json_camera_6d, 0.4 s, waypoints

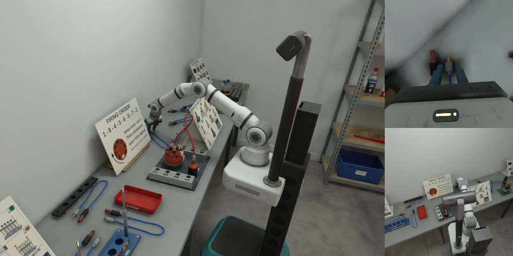R -287 10 1907, -27 69 67, 80 -23 56, 31. Base. Camera 1716, 6 -89 -45
{"arm": {"position": [-0.287, 0.010, 1.907], "rotation": [-0.538, -0.683, 0.494, 0.799, -0.227, 0.557], "gripper": 0.031}, "base": [0.000, 0.000, 0.000]}

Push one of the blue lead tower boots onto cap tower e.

{"arm": {"position": [-0.290, 0.018, 1.914], "rotation": [-0.537, -0.685, 0.492, 0.799, -0.227, 0.557], "gripper": 0.031}, "base": [0.000, 0.000, 0.000]}
